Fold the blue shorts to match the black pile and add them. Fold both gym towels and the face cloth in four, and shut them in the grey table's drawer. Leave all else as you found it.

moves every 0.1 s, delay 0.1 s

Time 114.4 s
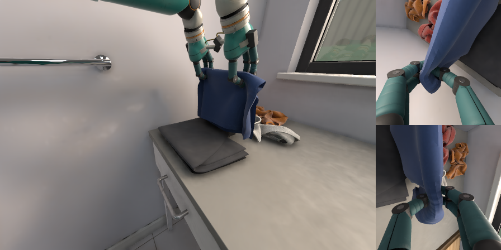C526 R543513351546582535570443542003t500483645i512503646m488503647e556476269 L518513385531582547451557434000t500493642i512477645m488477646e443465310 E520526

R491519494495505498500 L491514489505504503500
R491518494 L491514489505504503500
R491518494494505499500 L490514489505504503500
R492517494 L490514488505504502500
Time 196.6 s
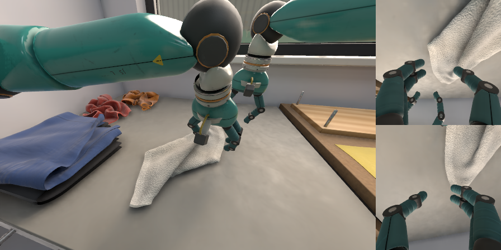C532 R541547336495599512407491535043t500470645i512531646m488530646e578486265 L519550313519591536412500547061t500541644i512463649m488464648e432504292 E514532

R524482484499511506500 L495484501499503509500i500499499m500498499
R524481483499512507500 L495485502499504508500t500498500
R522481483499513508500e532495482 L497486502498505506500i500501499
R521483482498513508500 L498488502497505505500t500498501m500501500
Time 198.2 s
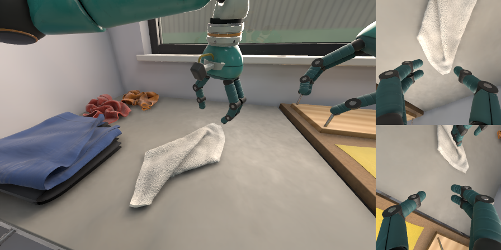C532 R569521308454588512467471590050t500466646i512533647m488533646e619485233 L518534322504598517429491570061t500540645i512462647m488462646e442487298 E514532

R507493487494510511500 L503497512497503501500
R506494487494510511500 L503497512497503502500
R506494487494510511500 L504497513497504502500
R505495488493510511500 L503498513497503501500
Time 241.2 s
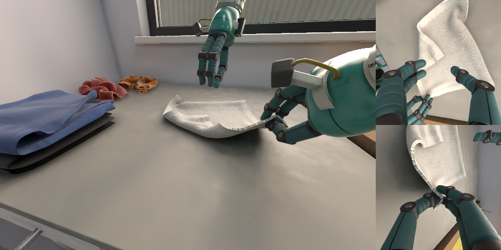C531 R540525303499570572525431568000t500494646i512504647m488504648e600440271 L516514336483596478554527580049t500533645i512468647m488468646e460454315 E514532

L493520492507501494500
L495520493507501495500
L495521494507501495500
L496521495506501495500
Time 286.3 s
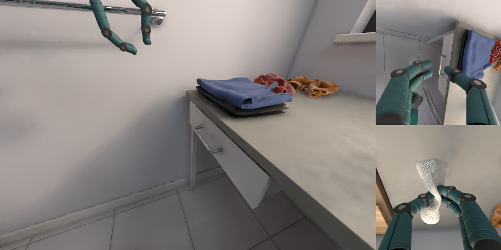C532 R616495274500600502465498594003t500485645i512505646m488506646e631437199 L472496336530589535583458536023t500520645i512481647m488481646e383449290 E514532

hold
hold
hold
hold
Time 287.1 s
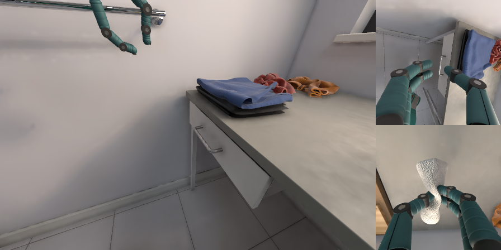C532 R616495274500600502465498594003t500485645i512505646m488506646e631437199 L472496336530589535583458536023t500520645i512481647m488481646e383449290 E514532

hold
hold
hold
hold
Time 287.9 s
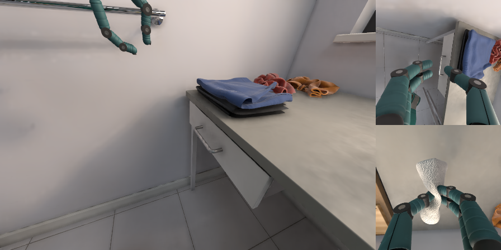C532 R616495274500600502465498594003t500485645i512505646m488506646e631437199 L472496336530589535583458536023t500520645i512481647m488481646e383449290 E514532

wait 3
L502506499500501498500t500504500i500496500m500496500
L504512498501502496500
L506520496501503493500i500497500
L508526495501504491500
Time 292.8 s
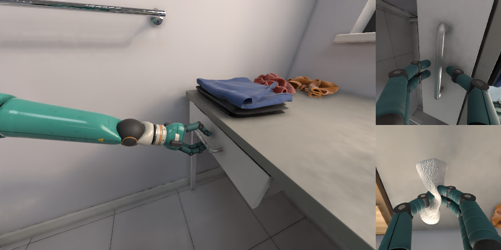C532 R616494274500600502465498594003t500485645i512505646m488506646e631437199 L515567335588535532532406512030t500524645i512477647m488477646e402513287 E514532

hold
Lt500495500i500505500m500505500
hold
Lt500495500i500505500
Lt500495500i500505500m500505500
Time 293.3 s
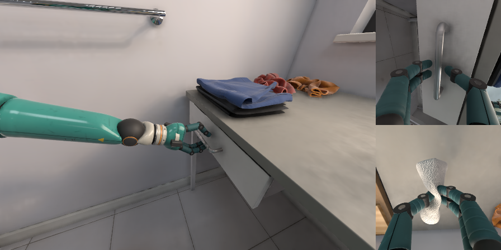C532 R616494274500600502465498594003t500485645i512505646m488506646e631437199 L515567335588535532532406512023t500520645i512481647m488481646e402513287 E514532

Lt500495500i500505500m500505500
Lt500495500i500505500m500505500
Lt500495500i500505500m500505500
Lt500495500i500505500m500505500
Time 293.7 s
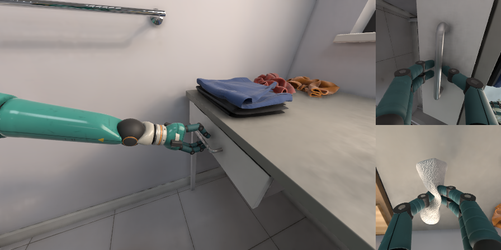C532 R616494274500600502465498594003t500485645i512505646m488506646e631437199 L515567335588535532532406512012t500515645i512486647m488486647e402513287 E514532

Lt500495500i500505500m500505500
Lt500495500i500505500m500505500
Lt500495500i500505500m500505500
Lt500495500i500505500m500505500
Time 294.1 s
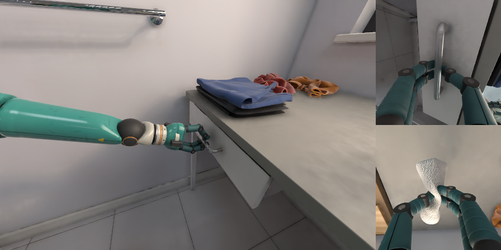C532 R616494274500600502465498594003t500485645i512505646m488506646e631437199 L515567335588535532532406512001t500509645i512491647m488491647e402513287 E514532

Lt500498499i500502499m500502499
Lt500489494i500508496m500508496
Lt500480488i500516492m500515492
Lt500472480i500522487m500522487
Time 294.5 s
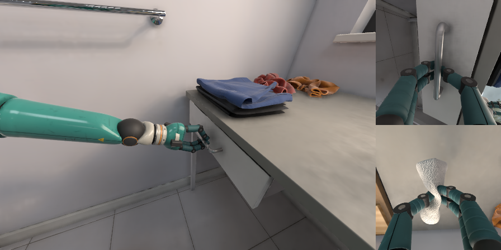C532 R616494274500600502465498594003t500485645i512505646m488506646e631437199 L515566335588534532532406512000t500505644i512496645m488496645e402513287 E514532

Lt500474482
Lm500519489
Li500519489
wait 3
L496501499
L494501498
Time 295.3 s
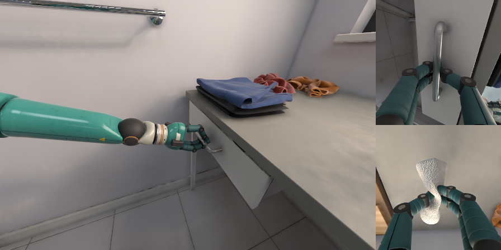C532 R616495274500600502465498594003t500485645i512505646m488506646e631437199 L515566335588534532532406512000t500502642i512499644m488498644e403513288 E514532

L491501497
L488501496
L485501495
L482501494500500501500
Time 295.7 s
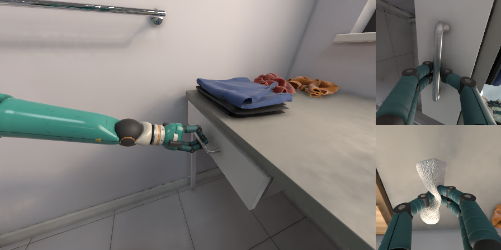C532 R616495274500600502465498594003t500485645i512505646m488506646e631437199 L513566334588534532532406512000t500502642i512499644m488499644e401512287 E514532

L481501493
L480501493499500501500
L480501493499500501500
L480501493
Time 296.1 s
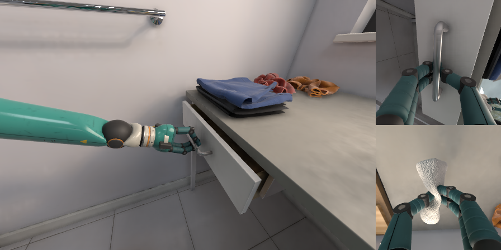C532 R616495274500600502465498594003t500485645i512505646m488506646e631437199 L506566332588535532533406512000t500502642i512499644m488499644e395510285 E514532

L480501493500500501500
L480501493
L480501493499500501500
L480501493499500502500
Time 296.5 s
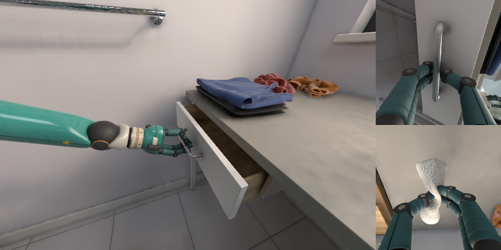C532 R616495274500600502465498594003t500485645i512505646m488506646e631437199 L499566330588536532534407512000t500502642i512499644m488499644e390507282 E514532

L480501493
L480501493
L480501493499500501500
L480501493
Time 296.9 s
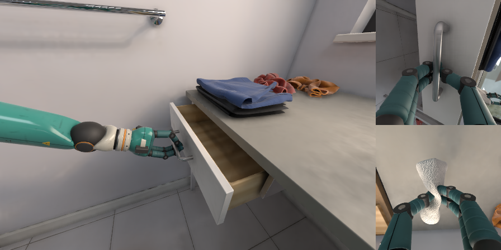C532 R616495274500600502465498594003t500485645i512505646m488506646e631437199 L492566327587538531535407513000t500502642i512499644m488499644e385503280 E514532

L480501493
L480501493500500501500
L480500493
L480500493499500501500
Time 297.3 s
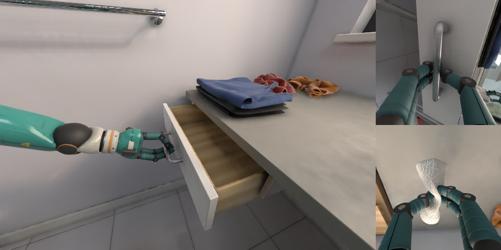C532 R616494274500600502465498594003t500485645i512505646m488506646e631437199 L485567325587539531536408513000t500502642i512499644m488499644e381499278 E514532

L480501493499500502500
L480500493
L480500493
L480501493
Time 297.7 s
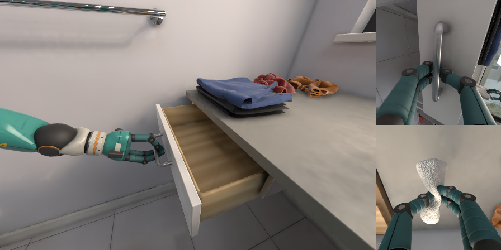C532 R616494274500600502465498594003t500485645i512505646m488506646e631437199 L477567322586541531538409514000t500501642i512499644m488499644e377494276 E514532

L481500493500500501500
L483500494
L486500495
L489500496499500501500
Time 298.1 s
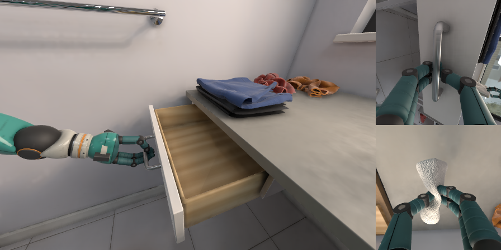C532 R616494274500600502465498594003t500485645i512505646m488506646e631437199 L471567320586541531539409514000t500501642i512499644m488499644e374490274 E514532

L491500497
hold
hold
hold
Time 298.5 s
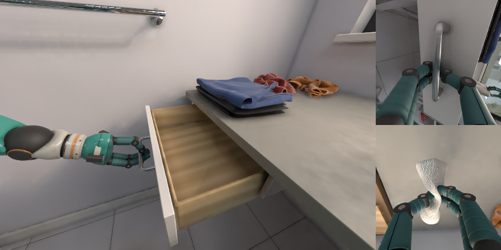C532 R616494274500600502465498594003t500485645i512505646m488506646e631437199 L468567319585542531539409515000t500501642i512499644m488499644e373488274 E514532

L497500499
L495500498
L494500498
L492500497
L492500497
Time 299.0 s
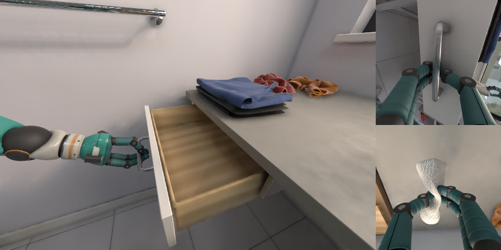C532 R616494274500600502465498594003t500485645i512505646m488506646e631437199 L467567318585542531539409515000t500501642i512499644m488499644e372488273 E514532

L492500497
L492500497500500501500
L492500497
L492500497
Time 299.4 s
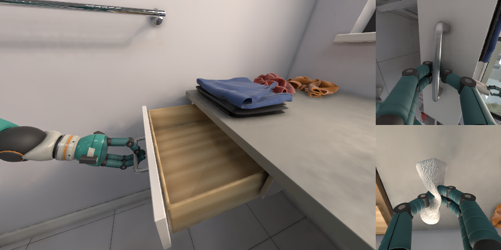C532 R616494274500600502465498594003t500485645i512505646m488506646e631437199 L465567318585543531540409514000t500501642i512499644m488499644e372487273 E514532

L492500497
L491500497
L491500497
L491500497
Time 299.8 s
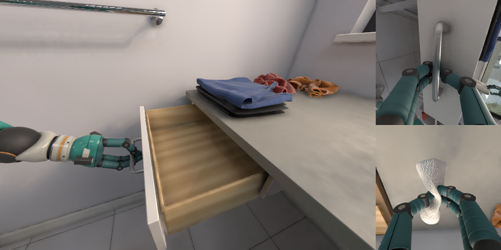C532 R616494274500600502465498594003t500485645i512505646m488506646e631437199 L462567317585543531540409514000t500501642i512499644m488499644e371485272 E514532

L492500497
L492500497
L492500497
L492500497500500501500
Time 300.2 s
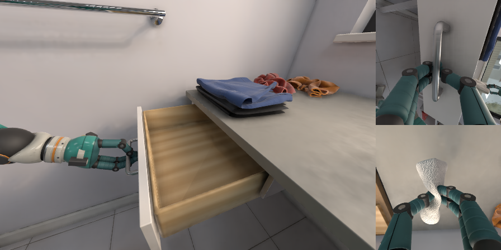C532 R616494274500600502465498594003t500485645i512505646m488506646e631437199 L460567316585542531540409514000t500501642i512499644m488499644e370484271 E514532

L491500497
L491500497
L492500497
L492500497499500501500
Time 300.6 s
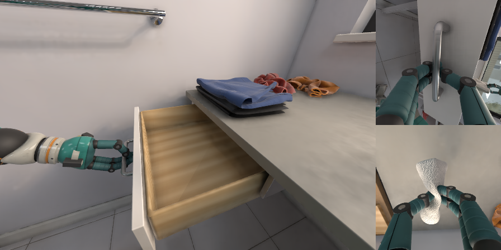C532 R616494274500600502465498594003t500485645i512505646m488506646e631437199 L458567315585543531540410514000t500501642i512499644m488499644e369483271 E514532

L492500497
L491500497
L491500497
L491500497
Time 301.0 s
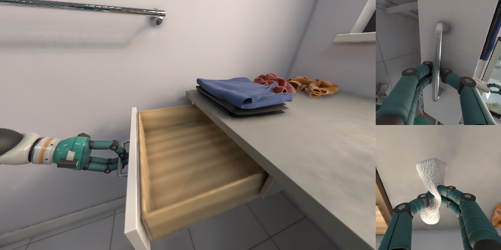C532 R616494274500600502465498594003t500485645i512505646m488506646e631437199 L455567314585544530541410515000t500501642i512499644m488499644e369481270 E514532

L492500497
L492500497
L492500497
L491500497
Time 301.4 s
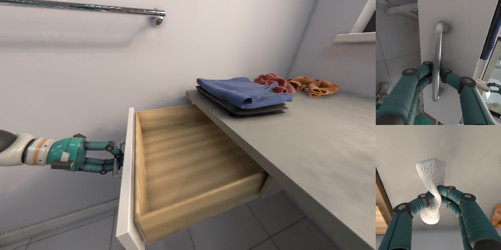C532 R616494274500600502465498594003t500485645i512505646m488506646e631437199 L453567314585544530541410515000t500501642i512499644m488499644e368480270 E514532

L491500497500500501500
L492500497
L492500497
L492499497
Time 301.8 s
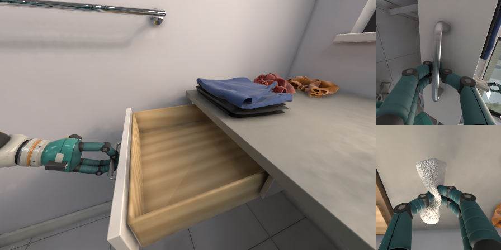C532 R616494274500600502465498594003t500485645i512505646m488506646e631437199 L451567313584544530542410515000t500501642i512499644m488499644e368479269 E514532

L491499497
L492500497
L492500497
L491500497t500477484
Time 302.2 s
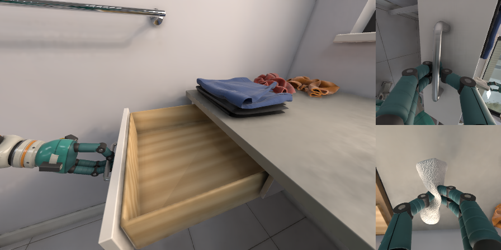C532 R616494274500600502465498594003t500485645i512505646m488506646e631437199 L448567312584544530542410515000t500501642i512499644m488498644e367478269 E514532

L491500497499500501500
L491499497
L492499497
L492500497
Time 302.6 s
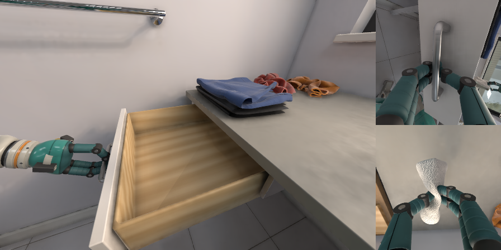C532 R616495274500600502465498594003t500485645i512505646m488506646e631437199 L446567311584545530542411515000t500501642i512499644m488498644e367476268 E514532

L492500498
L491499497500500501500
L491499497
L492499498
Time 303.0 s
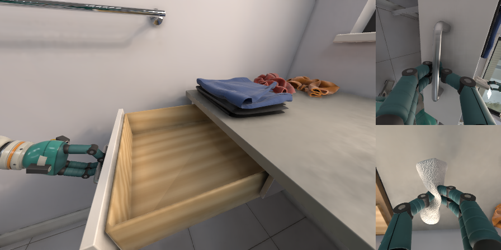C532 R616494274500600502465498594003t500485645i512505646m488506646e631437199 L443567310584545530543411515000t500501642i512499644m488498644e366475268 E514532

L492500498
L491499497
L491499497
L491500497
